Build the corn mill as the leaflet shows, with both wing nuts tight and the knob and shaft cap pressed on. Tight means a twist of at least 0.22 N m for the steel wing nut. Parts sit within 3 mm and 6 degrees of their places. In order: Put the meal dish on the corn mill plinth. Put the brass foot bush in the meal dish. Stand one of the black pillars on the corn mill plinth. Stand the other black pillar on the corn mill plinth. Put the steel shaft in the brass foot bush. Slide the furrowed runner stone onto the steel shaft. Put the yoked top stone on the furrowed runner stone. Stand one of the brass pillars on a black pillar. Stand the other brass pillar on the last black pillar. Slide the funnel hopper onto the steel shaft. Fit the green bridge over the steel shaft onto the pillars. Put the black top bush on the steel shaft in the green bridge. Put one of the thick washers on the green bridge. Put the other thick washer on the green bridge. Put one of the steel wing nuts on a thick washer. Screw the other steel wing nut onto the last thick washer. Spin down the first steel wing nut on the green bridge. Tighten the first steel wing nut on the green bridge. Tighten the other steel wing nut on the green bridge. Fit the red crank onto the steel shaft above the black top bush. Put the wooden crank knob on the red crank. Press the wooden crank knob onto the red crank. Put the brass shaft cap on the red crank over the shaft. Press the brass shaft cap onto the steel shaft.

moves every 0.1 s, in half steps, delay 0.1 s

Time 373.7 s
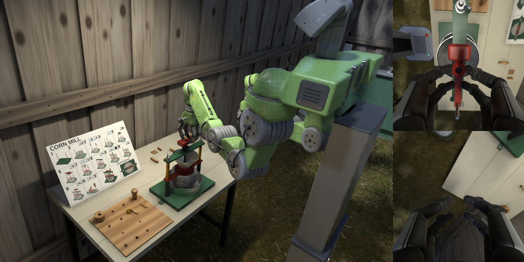C528 R581661591502599514401500513019t518482646i518518646m482518646r482482646e611626517 L503661538497600498424499565021t519518645i518482646m482487646r482512646e534622472

Li501538478m501535479r501465479
L502498496i501538478m501535479r501465479
L502506496i501538478m501535479r501465479
L500516496i501538478m501535479r501465479
L500522496
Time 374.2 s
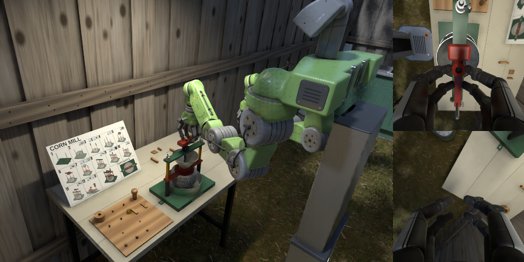C528 R581661591502599514401500513019t518482646i518518646m482518646r482482646e611626517 L503662538497600498424498565021t519518645i518482646m482487646r482512646e534623471

L500518498e500506500
L502510498e500500500
L502504496e500500502
hold
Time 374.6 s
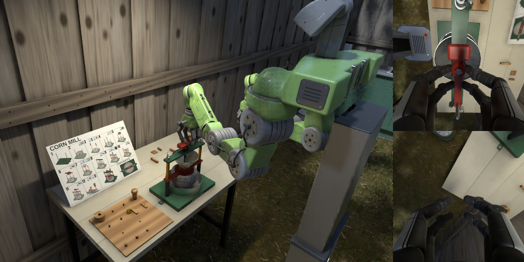C528 R581661591502599514401500513019t518482646i518518646m482518646r482482646e611626517 L503666539497600498424498565021t519518645i518482646m482487646r482512646e534624471

hold
L502506496t500480491i501530485m501528486r501473486
Lt500493497i500511496m500510496r500490496
Lt500501500i500500501m500499500r500501500
Lt500501500i500499500
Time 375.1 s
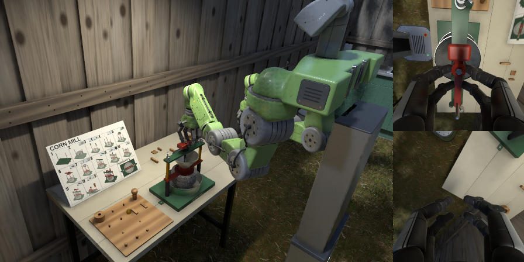C528 R581661591502599514401500513019t518482646i518518646m482518646r482482646e611626517 L503666539496600499424498565021t519519645i518481646m482487646r482513646e534624471

Lt500501500i500498500m500498500r500501500
L500504496t500501500i500498500m500498500r500501500
Lt500505500i500495500m500493500r500507500
Lt500513501i500490500m500485500r500517500
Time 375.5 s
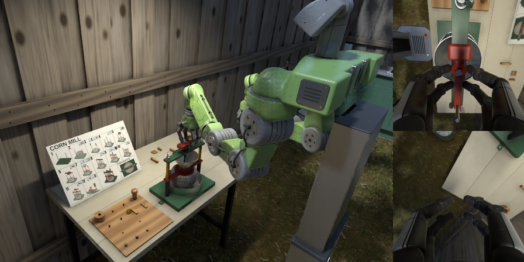C528 R581661591502599514401500513019t518482646i518518646m482518646r482482646e611626517 L503666538497600498424498565027t519521645i518479646m482484646r482515647e534625471

Lt500511501i500492500r500514500
Lt500505501
Lt500499500i500498500
hold
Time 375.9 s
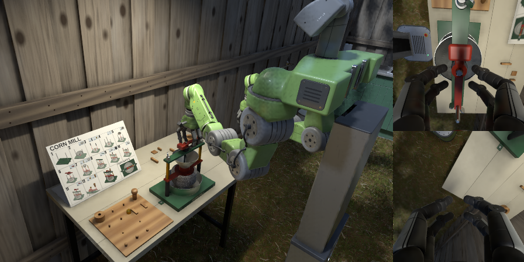C528 R581661591502599514401500513019t518482646i518518646m482518646r482482646e611626517 L503667538497600498424498565046t519532646i518470646m482471646r482529647e534625471

hold
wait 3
L500494496
L500472496
L498448498500498500500
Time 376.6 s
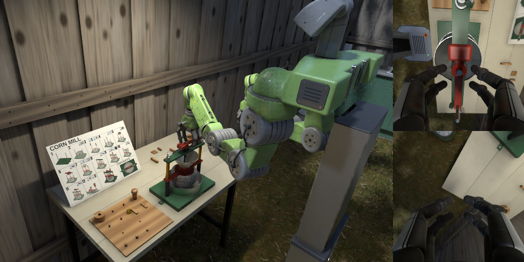C528 R581661591502599514401500513019t518482646i518518646m482518646r482482646e611626517 L503666538497600498424498565045t519531646i518470646m482469646r482530647e534625471

L482436502502490498500
L460440507502478496500
L430460510504462496500
L408486508506450496500
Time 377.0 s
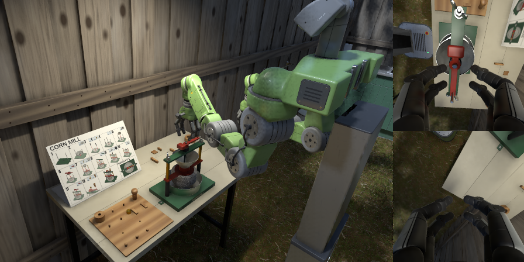C528 R582661591502599514401500513019t518482646i518518646m482518646r482482646e611626517 L499654539498600499419499559045t519531646i518470646m482469646r482530647e531615473

L400516496508444498500
L404538482508440500500
L413552470508442500500
L421558464510444502500
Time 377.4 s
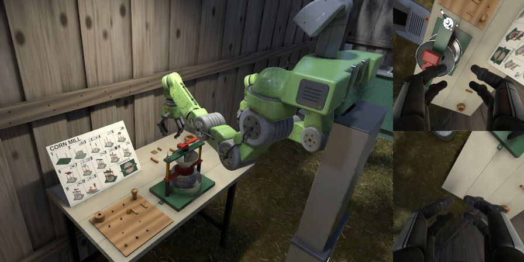C528 R581661591502599514401500513019t518482646i518518646m482518646r482482646e611626517 L479657540500600502402500522045t519531646i518470646m482469646r482530647e520612475

L425562462510446504500
L425564462508446504500
L425568462508446502500
L429570462508446504500
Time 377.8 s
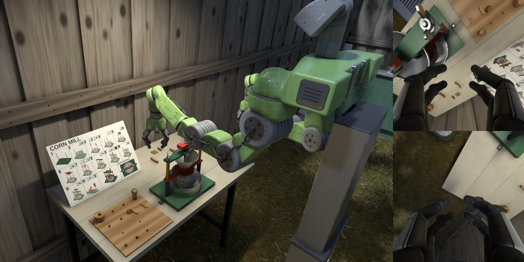C528 R581661591502599514401500513019t518482646i518518646m482518646r482482646e611626517 L462670533498600508402499482045t519531646i518470646m482469646r482530647e513619470

L435574457508446504500
L443578453508444506500
L453580449508444506500
L463582447506444506500
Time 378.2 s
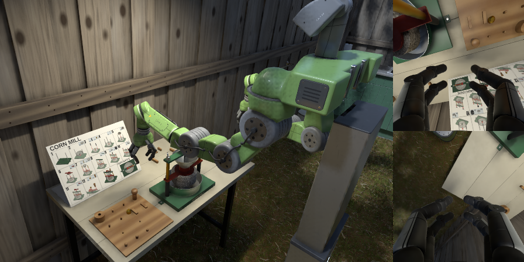C528 R581661591502599514401500513019t518482646i518518646m482518646r482482646e611626517 L447685524493599511417500444045t519531646i518470646m482469646r482530647e509625464

L469586445506446508500
L475582449506450508500
L483564458504462506500
L489542472502474506500
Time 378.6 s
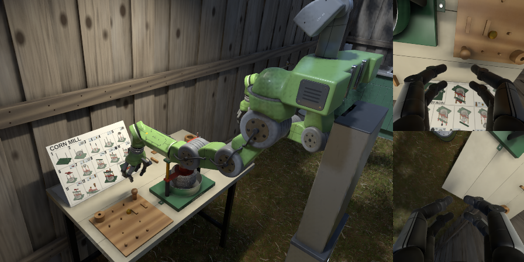C528 R581661591502599514401500513019t518482646i518518646m482518646r482482646e611626517 L440703514485598511445501416045t519531646i518470646m482469646r482530647e509633458

L496524484500486504500
hold
hold
hold
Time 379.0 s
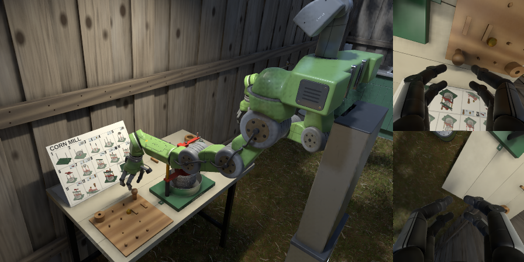C528 R581661591502599514401500513019t518482646i518518646m482518646r482482646e611626517 L438709510482598509456500410045t519531646i518470646m482469646r482530647e509635457

hold
hold
hold
L502498500
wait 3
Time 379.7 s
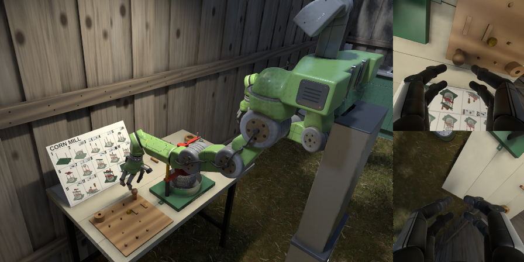C528 R581661591502599514401500513019t518482646i518518646m482518646r482482646e611626517 L438709510481598509456500410045t519531646i518470646m482469646r482530647e509635457

L502516498502500500500
L502532498
L500536498
L500530500
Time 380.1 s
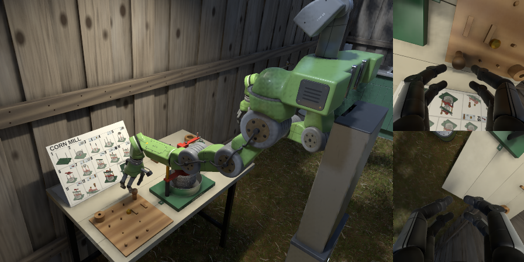C528 R581661591502599514401500513019t518482646i518518646m482518646r482482646e611626517 L438714510482598510456501410045t519531646i518470646m482469646r482530647e509636457

L502526498
L502518498
L502508498
hold
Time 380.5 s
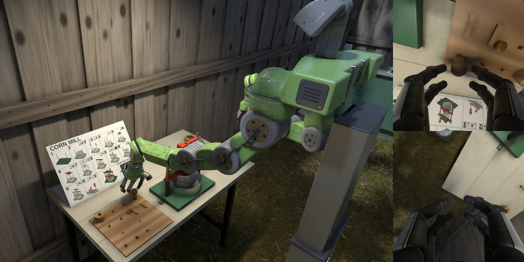C528 R581661591502599514401500513019t518482646i518518646m482518646r482482646e611626517 L438719510482598510456500410045t519531646i518470646m482469646r482530647e508635458

hold
Lt500498500i500503500m500502500r500497500
Lt500492500i500508500m500508500r500492500
Lt500489500i500512500m500511500r500488500
Lt500489500i500510500m500511500r500490500
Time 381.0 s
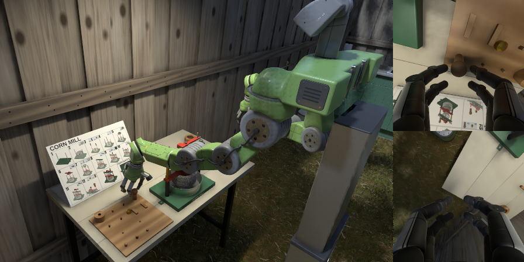C528 R581661591502599514401500513019t518482646i518518646m482518646r482482646e611626517 L438719510482598510456501410036t519526646i518474647m482473646r482526647e508635458

Lt500496499i500506498m500505499r500494498
Lt500491497i500514495m500512496r500487495
Lt500486494i500523490m500519492r500480491
Lt500484493i500524490m500518492r500482492
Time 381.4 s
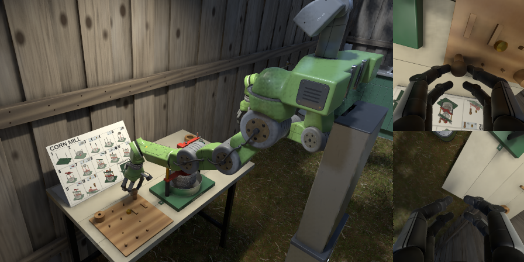C528 R581661591502599514401500513019t518482646i518518646m482518646r482482646e611626517 L438719510482598510456501410027t519521646i518479646m482485644r482514644e508635458

Lt500481493i500525490m500514494r500486494
Li500525490m500509497r500491497
hold
Li500526490
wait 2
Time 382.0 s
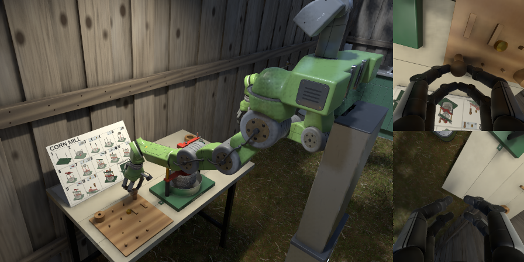C528 R581661591502599514401500513019t518482646i518518646m482518646r482482646e611626517 L438719510482598510456501410025t519520646i518479646m482493642r482505641e508635458

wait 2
L502494498
L502482498
L502468498
L502466498
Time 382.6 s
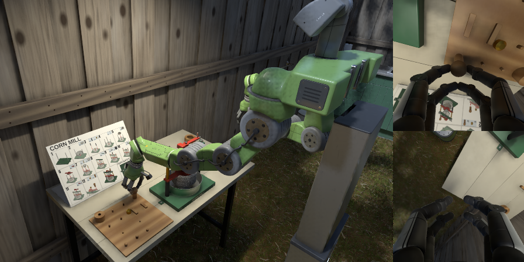C528 R581661591502599514401500513019t518482646i518518646m482518646r482482646e611626517 L438716510481598510456501410025t519520646i518479646m482493642r482505641e508636458

L502472498
L502484498t499483493i500525490m500508496r500493496
hold
L502498498
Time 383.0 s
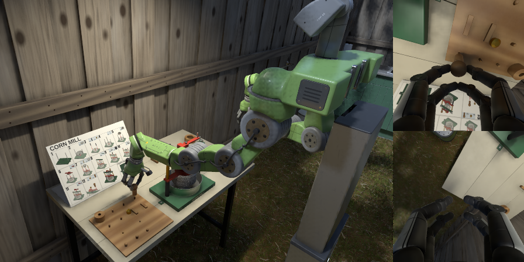C528 R581661591502599514401500513019t518482646i518518646m482518646r482482646e611626517 L438712510481598510456501410025t519520646i518479646m482493642r482505641e509635457

hold
L504494500t500482493i500526489m500509495r500491496
L508472514
L517446530
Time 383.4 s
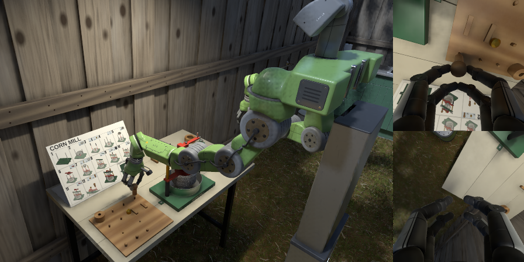C528 R581661591502599514401500513019t518482646i518518646m482518646r482482646e611626517 L438711511482598510456500410025t518520646i518479646m482493642r482505641e509635457

L523424541
L529414549
L533408553
L537410553
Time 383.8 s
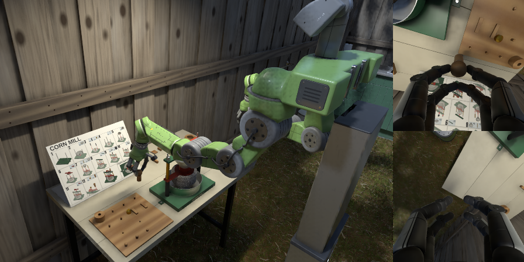C528 R581661591502599514401500513019t518482646i518518646m482518646r482482646e611626517 L443695521481598510456501410025t518520646i518479646m482493641r482505641e511631461

L545412551
L553414549
L561416545
L567420542
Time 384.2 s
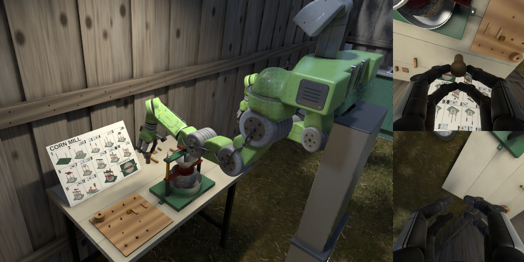C528 R581661591502599514401500513019t518482646i518518646m482518646r482482646e611626517 L453676532481598510456501410025t518520646i518479646m482493641r482505641e515624466

L571424540
L573426540
L573426540
L573426540
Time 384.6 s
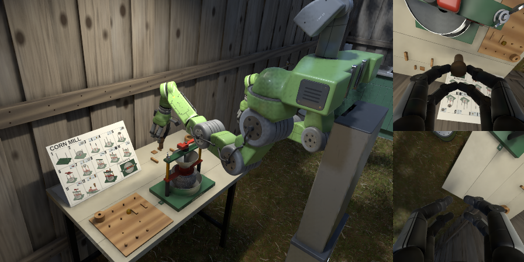C528 R581661591502599514401500513019t518482646i518518646m482518646r482482646e611626517 L468660541481598510456500410025t518520646i518479646m482493641r482505641e521617471

L575426538
L577428538t501482493i499526489m500509496
L583434532i499526489
L593444526i499526489
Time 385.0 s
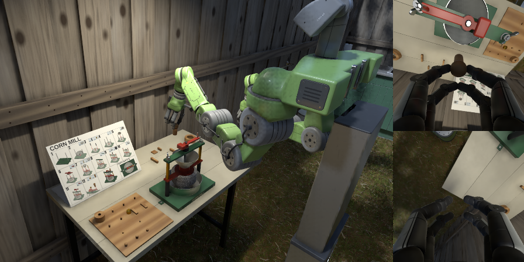C528 R581661591502599514401500513019t518482646i518518646m482518646r482482646e611626517 L484645550481598510456500410025t519520646i518479646m482493642r482505641e527608477

L598464514i499526489
L600480502502500498500i499526490r500492496
L582492494i499526490
L556500493t499483493i499526490
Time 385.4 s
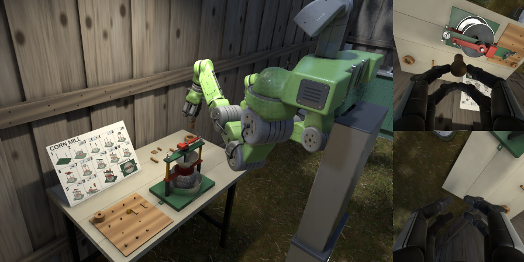C528 R581661591502599514401500513019t518482646i518518646m482518646r482482646e611626517 L505638553481598511456502410025t519520646i518479646m482493642r482505641e537603477

L528502495i499525489m500508496
Li499525489e504488496
Li499525490
Li499525490
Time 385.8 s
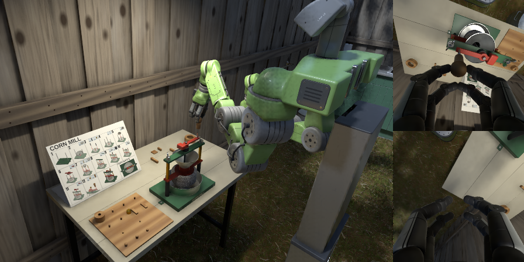C528 R581661591502599514401500513019t518482646i518518646m482518646r482482646e611626517 L510638553482598511456502410025t518520646i518479646m482493642r482505641e541603476

Li498525489
Li498525489
Li498525489
Li498525489
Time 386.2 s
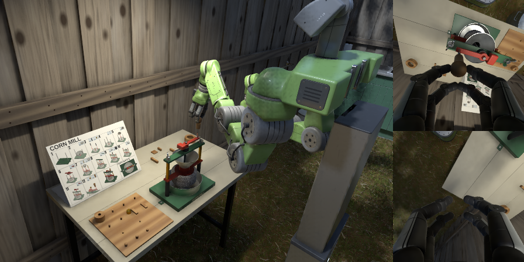C528 R581661591502599514401500513019t518482646i518518646m482518646r482482646e611626517 L510638553482598511456502410025t518520646i518479646m482493642r482505641e541603476

Li498525490
Li498525490
Li498525489m500509496
L498498494i498525489
Li498525489
Li498525490
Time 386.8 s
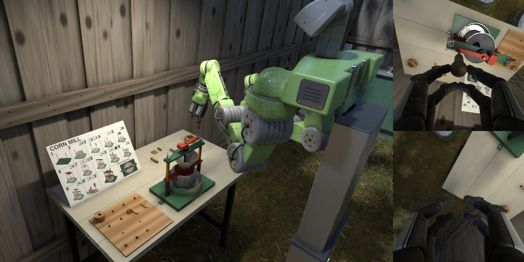C528 R581661591502599514401500513019t518482646i518518646m482518646r482482646e611626517 L510638553482598511456502410025t518520646i518479646m482493642r482505641e540603476

Li498525490
Li498525490
L504506496i498525489m500508496
L508516494i498525489
L508520496i497525490
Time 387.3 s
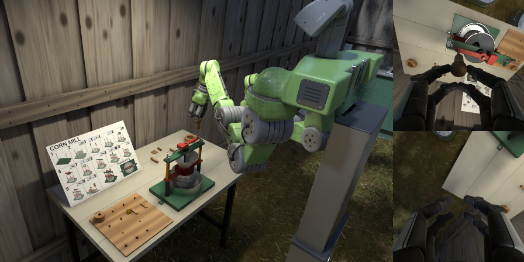C528 R581661591502599514401500513019t518482646i518518646m482518646r482482646e611626517 L510639553482598511456502410025t518520646i518479646m482493642r482505641e541603475

L502518498i497525490
L496516498t501483493i497525489
L494516498i497525489
L496514500i497525489
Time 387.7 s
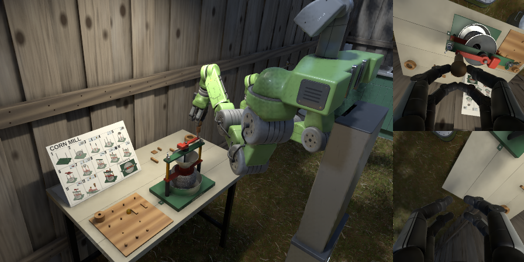C528 R581661591502599514401500513019t518482646i518518646m482518646r482482646e611626517 L511643553482598511456501410025t518520646i518479646m482493642r482505641e541606475

L498512498i497525489
L502508496i497525489
Li497525489
Li497525489m500509496
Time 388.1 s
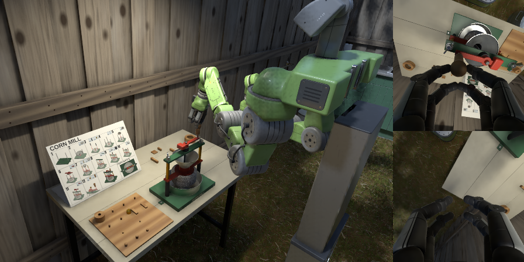C528 R581661591502599514401500513019t518482646i518518646m482518646r482482646e611626517 L510646553482598510456501410025t519520646i518479646m482493642r482505641e541608475

L500498496i497525489
Li497525489
L500504496i497525490
L500512496i498525490
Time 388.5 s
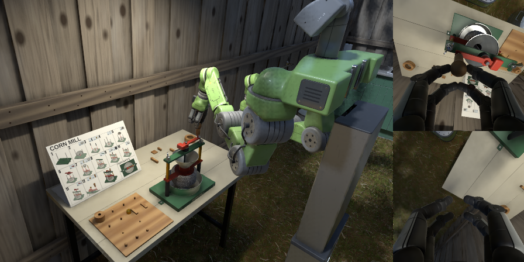C528 R581661591502599514401500513019t518482646i518518646m482518646r482482646e611626517 L510646553482598511456502410025t519520646i518479646m482493642r482505641e541608475

L500518496i498525490
L500520496i498525489
L500516496i498525490m500508496
Li498525490
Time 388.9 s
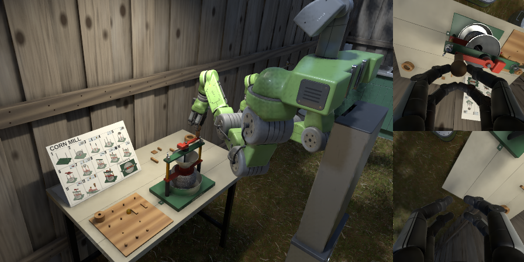C528 R581661591502599514401500513019t518482646i518518646m482518646r482482646e611626517 L510650553482598511456501410025t519520646i518479646m482493642r482505641e541610474

Li498525490
Li498525490
Li498525490
Lt500491497i499513496m500504498r500496498
Lt500501500i500501500m500501500r500499500
Li500499500m500499500r500501500
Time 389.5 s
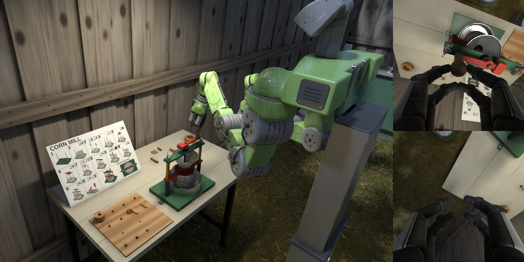C528 R581661591502599514401500513019t518482646i518518646m482518646r482482646e611626517 L510651553482598511456502410025t519520646i518479647m482493642r482505641e541611474

Lt500501500i500499500m500499500r500502500
Lt500501500i500498500m500498500r500502500
Lt500502500i500498500m500497500r500503500
Lt500505500i500496500m500489502r500512503
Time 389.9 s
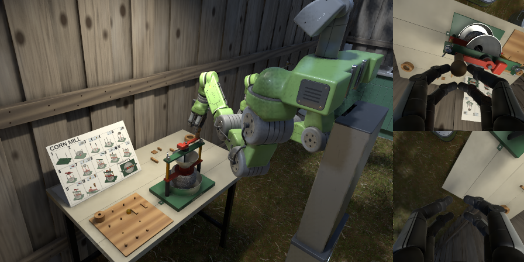C528 R581661591502599514401500513019t518482646i518518646m482518646r482482646e611626517 L510651553482598511456502410030t519523646i518477647m482491642r482507642e541610474

Lt499504500i500497500m500487503r500514504
Lt499501500i500499500m500488504r500514504
Lm500492502r500509502
Lm500496501
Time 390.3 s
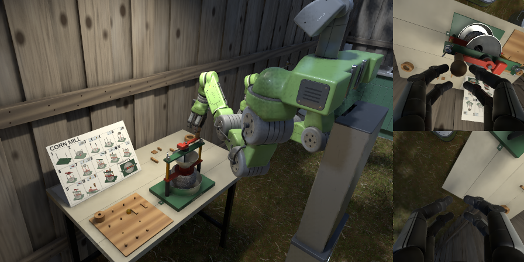C528 R581661591502599514401500513019t518482646i518518646m482518646r482482646e611626517 L510651553482598511456502410037t519527647i518474647m482479645r482519645e541610474

Lm500497501r500503501
L502490496
L500474496
L500464496
